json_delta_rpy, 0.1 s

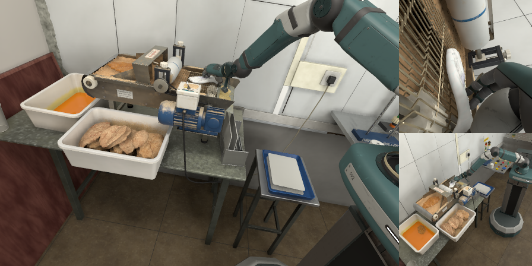R 408 -683 1047, -9 -60 -79, 81 -51 29, 60, tips 15 13 124, 19 96 126, 4 80 125. Base. Camera 517 288 1465, -7 -80 -60, -99 -1 12

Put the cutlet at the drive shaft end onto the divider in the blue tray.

{"arm": {"position": {"x": 1.0, "y": -0.6, "z": 1.3}, "rotation": {"roll": 0.8, "pitch": 0.4, "yaw": 0.0}, "grip": 0.41, "thumb": {"thumb_x": 0.1, "thumb_y": 3.8, "thumb_z": -1.0}, "index": {"index_x": 0.0, "index_y": -3.0, "index_z": 0.0}, "middle": {"middle_x": 0.5, "middle_y": -2.0, "middle_z": -0.3}}}
